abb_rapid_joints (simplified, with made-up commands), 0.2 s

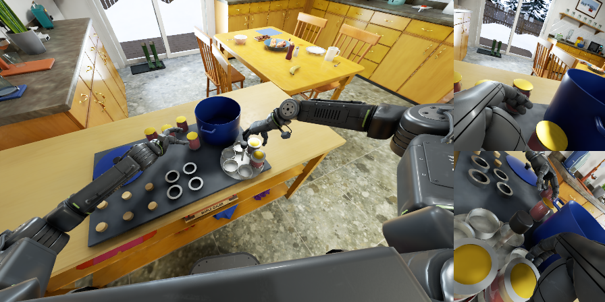R joints 90 50 -110 89 119 -39 -47, 546 -179 91, 1 1 -100, 36 93 1, 63, tips 13 1 104, 20 77 106, 5 76 105, -8 34 52, -18 33 48. L joints 35 43 -52 99 18 -29 109, 607 118 99, 35 -79 -50, -92 -40 0, 67, tips 13 0 104, 20 -79 105, 5 -79 105, -8 -34 55, -18 -33 50. Torso joints 719. Base. Camera 129 -9 583, 61 -8 -79, -12 -99 0
T_ROB_R: MoveAbsJ [89.8,49.7,-110.0,89.1,118.7,-39.3,-47.2], v10, fine, tool0;
T_ROB_R: g_MoveTo 62.7;
T_ROB_R: Set_thumb [12.9,1.4,104.3];
T_ROB_R: Set_index [19.7,77.1,105.7];
T_ROB_R: Set_middle [5.3,76.4,105.1];
T_ROB_R: Set_ring [-8.0,33.8,52.0];
T_ROB_R: Set_little [-17.9,33.0,47.9];
T_ROB_L: MoveAbsJ [35.2,43.5,-52.3,99.4,18.2,-29.1,109.1], v10, fine, tool0;
T_ROB_L: g_MoveTo 66.7;
T_ROB_L: Set_thumb [12.6,0.5,104.3];
T_ROB_L: Set_index [19.7,-78.5,105.1];
T_ROB_L: Set_middle [5.4,-79.2,105.4];
T_ROB_L: Set_ring [-8.3,-33.8,55.3];
T_ROB_L: Set_little [-18.3,-33.0,49.9];
Set_torso [719.1];
Set_base [0.0,0.0,0.0];

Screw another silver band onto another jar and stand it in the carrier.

T_ROB_R: MoveAbsJ [91.6,50.3,-109.7,90.1,118.5,-40.7,-45.9], v40, fine, tool0;
T_ROB_R: g_MoveTo 63.6;
T_ROB_R: Set_thumb [12.9,0.4,104.3];
T_ROB_R: Set_index [19.6,78.1,105.7];
T_ROB_R: Set_middle [5.3,78.4,105.1];
T_ROB_R: Set_ring [-8.0,34.8,55.0];
T_ROB_R: Set_little [-17.9,33.0,49.9];
T_ROB_L: g_MoveTo 67.1;
T_ROB_L: Set_thumb [12.6,0.4,104.3];
T_ROB_L: Set_middle [5.5,-79.1,105.4];
T_ROB_L: Set_ring [-8.3,-33.8,55.5];
T_ROB_L: Set_little [-17.9,-33.0,49.3];
Set_base [0.0,-0.1,0.0];
